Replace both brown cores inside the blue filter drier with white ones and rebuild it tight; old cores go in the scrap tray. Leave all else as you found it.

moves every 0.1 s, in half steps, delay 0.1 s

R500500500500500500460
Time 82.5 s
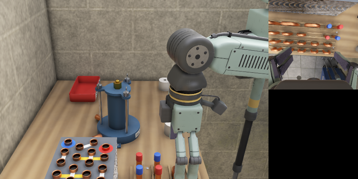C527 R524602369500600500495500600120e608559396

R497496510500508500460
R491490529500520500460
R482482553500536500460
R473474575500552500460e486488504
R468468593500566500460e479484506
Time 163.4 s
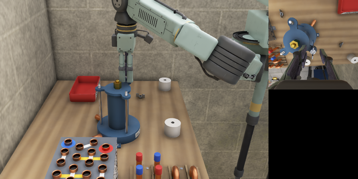C527 R493594465500600500520500598045e556558405

R500500500500626500500e502496501
R500502500500626500500e497504500
R501500498500626500500e502496501
R500500500500626500500e500498500
R500500500500626500500e500498500
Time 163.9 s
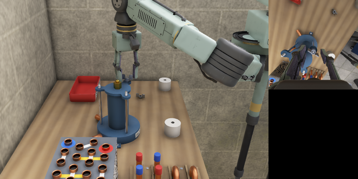C527 R493594464500600500597500526046e555560404

R500500500500628500500e502496501
R500500500500628500460e497504500
R500500500500626500460e500502500
R500500500500626500460e496508499
R500500500500628500460e500500500
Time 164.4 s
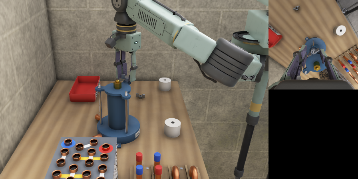C527 R493594465500600500566500425037e555560404

R500500500500612500500e498504499
R500500500500528500500
R500500500500440500500e516472503
R499498502500392500500
R499498502500382500500
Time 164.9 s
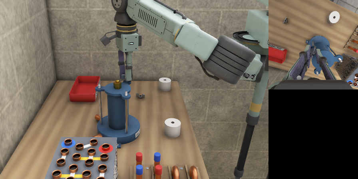C527 R493594464500600500543500410015e556558405

R499498502500378500500
R499498502500378500500e509480505
R499498502500380500500
R499496502500382500500e503492503
R499496502499380502500e500500500
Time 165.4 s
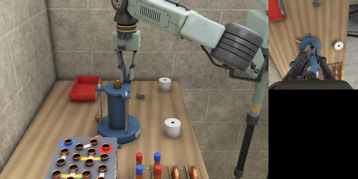C527 R494594464501600500600499493015e560551406

R499496502499382502500e496506499
R499496502500382500500e500494503
R500498500500388500500e497504500
R500500500500428500500e494512498
R500500500
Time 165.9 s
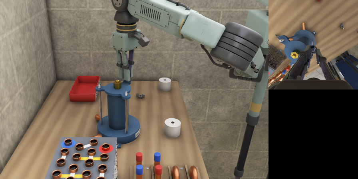C527 R493593465500600500559500581015e560551406

R499500502500494500500
R500500500
R500500500500500500500
R500496500
R500480500
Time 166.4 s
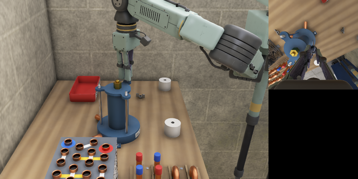C527 R493593465500600500554500584015e559552406

R499460504
R499454517500496500500
R498462530500494500500
R497480531500494500500
R496496526500494500500
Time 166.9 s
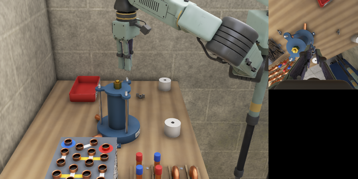C527 R493585469500600500552500585015e557548409

R497508529500492500500
R496518539500490500500e474508512
R494534560500488500500e456520518
R492554577500484500500
R492572593500480500500e439528535
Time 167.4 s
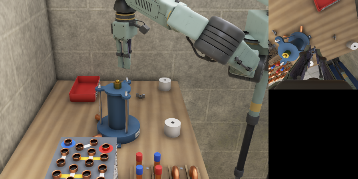C527 R492589479500600500545500590015e551549413

R491584600502476501500e431540541
R491590603502476501500e430540548
R490588602502476501500
R490590602502478501500
R490588599502478501500
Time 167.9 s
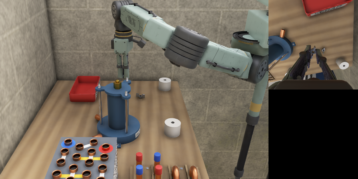C527 R490611505501600500525500597015e534557425

R491586594502478501500e446526570
R493574583502480501500e457522563
R495560561502486501500e469520549
R496544536502492501500
R497524516
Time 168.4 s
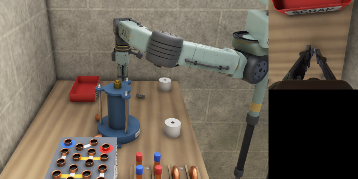C527 R488630526501600500510500600015e521563441

hold
R500500500500500500500
hold
R498502499
R498512499
R500524500
R502532501
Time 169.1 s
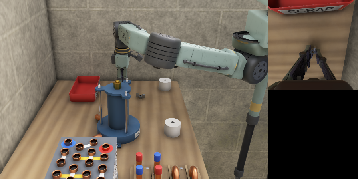C527 R487633526500600500509500600015e520565442

R500528500
R500518500
hold
hold
R500504500500500500519
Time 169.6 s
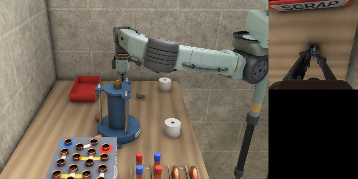C527 R487638526500600500509500600015e519568442

hold
hold
hold
R500498500
hold
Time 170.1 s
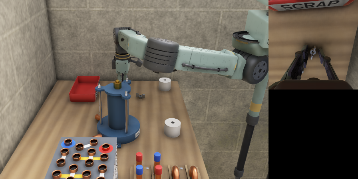C527 R487639526500600500509500600034e519569442

hold
hold
R500476500
R500450497500500500510e508472499
R500422482e519458487
R498410459500498500500e529454472
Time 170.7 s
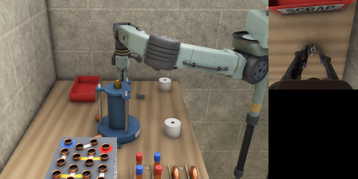C527 R487632526500600500509500600035e520566442

R497406429
R498410409500496500500e540490434
R499412399498496499500e543498431
R497410395498496499500
R497410398
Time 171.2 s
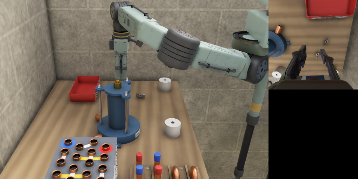C527 R487609506500600500506500600044e530560429

R499410397498496499500
R498420401e551474459
R497434411498496499500e547476466
R498452428
R498470443
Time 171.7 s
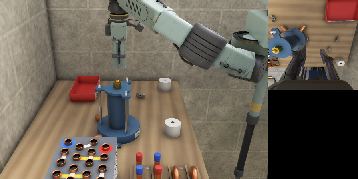C527 R487588481500600500503500600044e543554417

R499484465e520490488
R498492472e521484491
R499492457500498500500e526488485
R498492435e531500476
R497494414500496500500
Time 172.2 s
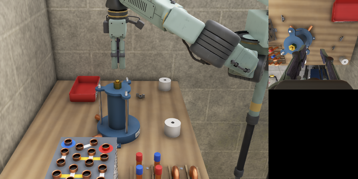C527 R486584470500600500502500600044e549551413

R498498407
R499506423
R500510448500498500500
R498508477
hold
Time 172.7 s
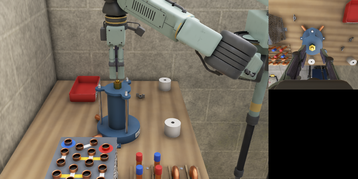C527 R486585452500600501500499600044e556555405

R500500500
hold
R500504500
R500524500e504504495
R500544500
R500548500
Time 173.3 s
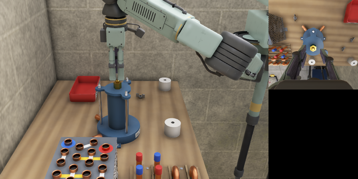C527 R486587452500600500500500600044e557556405

R500538500
R500522500
hold
hold
R500500500500500500466
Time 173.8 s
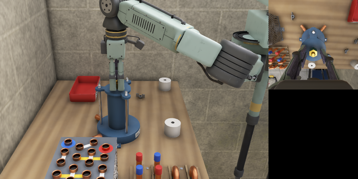C527 R486595452500600500500500600044e557560403

hold
hold
hold
hold
hold
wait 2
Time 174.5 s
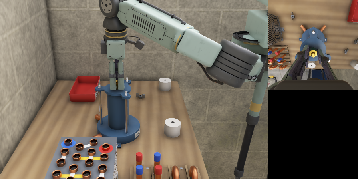C527 R486595451500600500500500600022e557560403

hold
hold
hold
hold
R500480500
R500458500
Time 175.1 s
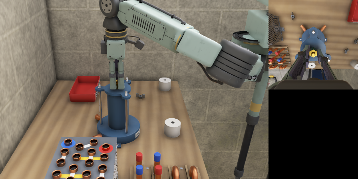C527 R486595451500600500500500600022e557560403

R503442503e500466516
R505436507
R516444519499502502500
R531456532
R554476554500504500500
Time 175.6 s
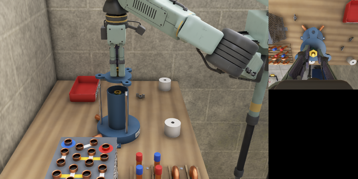C527 R487583453500600500500500600022e557553406

R571492574500506500500e514484499
R584504587500506500500e514482502
R587510589501506498500e509482505
R582528583501506498500e502492504
R573548575501506498500e496500502
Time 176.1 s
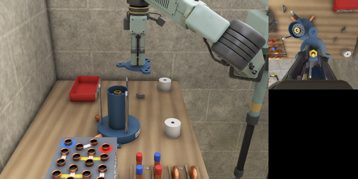C527 R505581471499600500505500600022e561549406

R554578557e493516496
R537602540501502498500e488528492
R523620525501502498500e485540487
R519624518e483542489
R514614514e482542490
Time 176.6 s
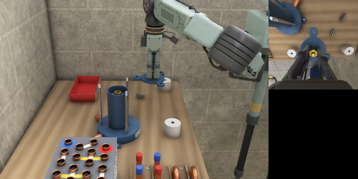C527 R518603485500600499508501600022e558554405

R514602512e483536496
R511578509500502500500e485530496
R506552505e490518499
R503524503
hold
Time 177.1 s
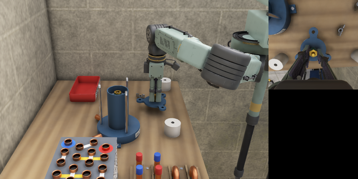C527 R520627487500600500509500600022e554562404

R500496500
hold
R500498500
R500510500
R500522500
R500528500
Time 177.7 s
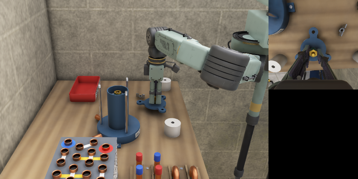C527 R520629487500600500509500600022e554563404

R500524500
R502514501
R500502500
hold
hold
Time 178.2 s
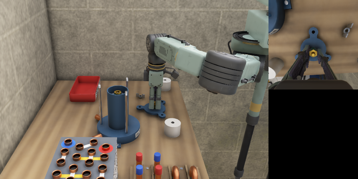C527 R520635487500600500509500600022e553566404

R501500498500500500516
hold
hold
hold
hold
hold
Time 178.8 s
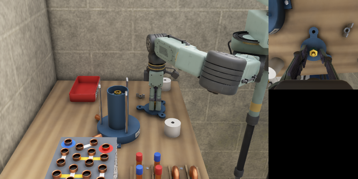C527 R521635487500600500509500600038e553566403

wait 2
R500478500
R498454499
R492426494e517468501
R483410486500500500540e521464500
R471400470500500500540e525468498
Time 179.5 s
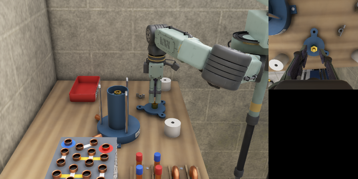C527 R520624486500600500509500600038e555562403

R460394458500500500540e525472498
R452392451500498500540e521474500
R446392446500498500537e515472504
R440408438498500499500e508478506
R430422428e502484507
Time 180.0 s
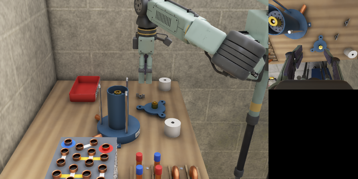C527 R508597475500600500508500600072e560555403

R422450418e495498503
R416476413e489508501
R424502420e487516500
R440518438e488520498
R463532460499500502500e494520495
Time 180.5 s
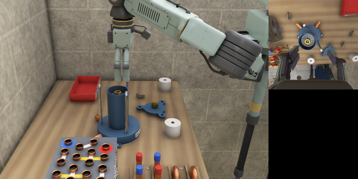C527 R490589455501600500509500600088e559555404

R481538479
R492528491
R497512497
hold
hold
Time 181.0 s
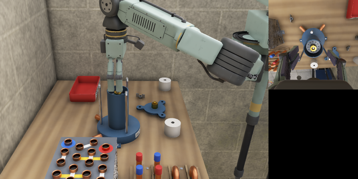C527 R486594451500600500509500600088e558559403

R500520500
R500542500
R500556500
R500556500
R500548500e502520491
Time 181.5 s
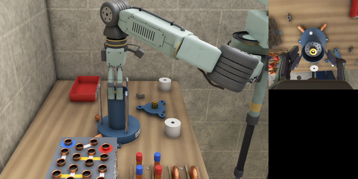C527 R486603452500600500509500600088e558562402

R500534500e502512494
R500518500e503504497
hold
hold
R500500500500500500472
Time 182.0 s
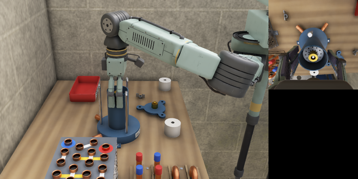C527 R486609451500600500509500600088e558565400

hold
hold
hold
hold
hold
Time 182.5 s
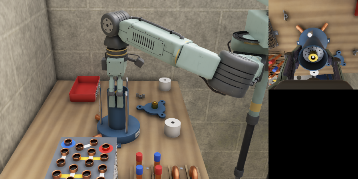C527 R486609452500600500509500600071e558565400

hold
hold
hold
hold
R500478500
R500452500
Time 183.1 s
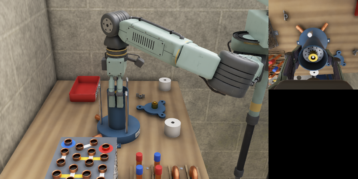C527 R486609452500600500509500600071e558565400

R500420500
R502402501e499452520
R500396500e499448523
R500396500e498450524
R500398500e495452527
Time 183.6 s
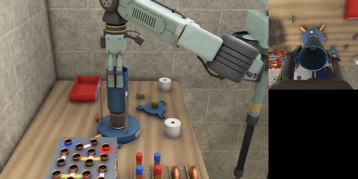C527 R486588451500600500509500600071e558557404

R499402502e494454529
R496406502e491456532
R490412499e489458535
R469434497e476468540
R441460495e463476547
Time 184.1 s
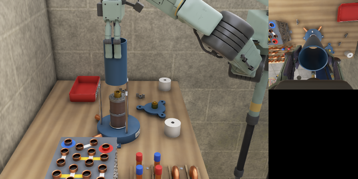C527 R484565451500600500509500600071e555546412

R409488493e442490559
R389506492e426500571
R382528491e421516575
R390550491e427530564
R413580492e447544534
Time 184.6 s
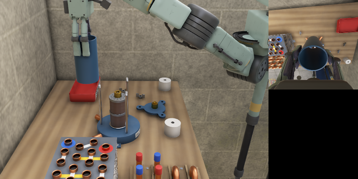C527 R459566449501600500509500600070e539544428

R434606494e464554506
R451622495e479562485
R461622496e483560480
R469618497e486558483
R474606496e486550488
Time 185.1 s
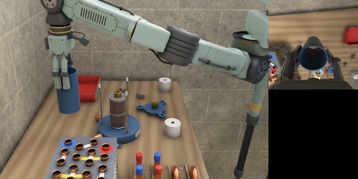C527 R445594448500600500509500600070e530557430

R481578497e491538492
R490550499e494526495
R496522502e496512499
Re500504500
hold
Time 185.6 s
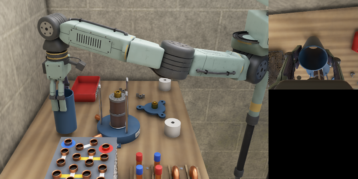C527 R441610448500600500509500600070e527567428

hold
hold
hold
R503494500
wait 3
R500508500
R500520500
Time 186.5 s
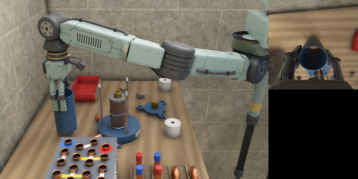C527 R441610448500600500509500600070e527567428

R501528498
R503524500
R502512501
R500500500
hold
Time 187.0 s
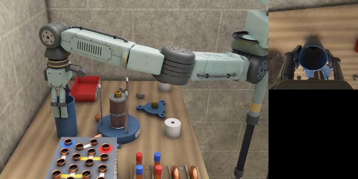C527 R441616448500600500509500600071e528570426

hold
R500498500
R500500500
R500502500
hold
R500496500
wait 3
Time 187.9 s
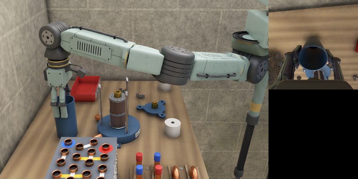C527 R441616448500600500509500600070e528570426

hold
hold
R500500500500500500514
hold
hold
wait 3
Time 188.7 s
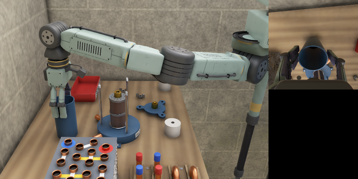C527 R441616448500600500509500600085e527570426

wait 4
R500502500
hold
hold
hold
R500476500
R500452500
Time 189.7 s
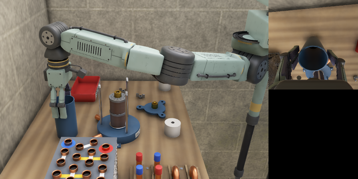C527 R441617448500600500509500600085e527571426

R504426501
R514418502500500500491
R539428504e526458485
R567444504e549460455
R597460506
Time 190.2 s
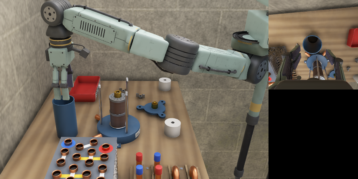C527 R446599448500600500509500600076e529563427

R616466509
R626470510e585482428
R624472508e584482438
R611480508e574486450
R590492508e558494463
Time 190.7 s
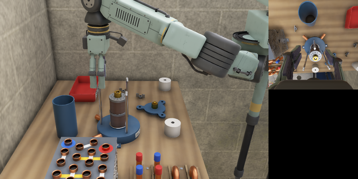C527 R475591450499600499509501600076e549557410

R557512507e534506476
R529526503e517514483
R512524502e505512491
Re503504497
hold
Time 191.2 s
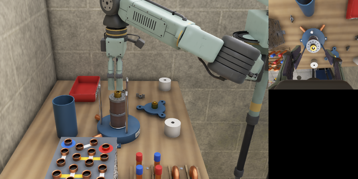C527 R486594451500600500509500600076e558557403

hold
R498518499
R497536500
R500548500
R500546500
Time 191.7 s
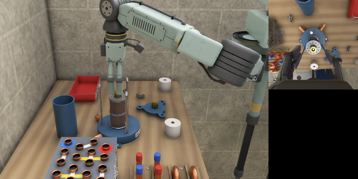C527 R486598451500600500509500600076e558559403

R500538500
R500530500e501510496
R500516500e501502498
Re501500498
hold
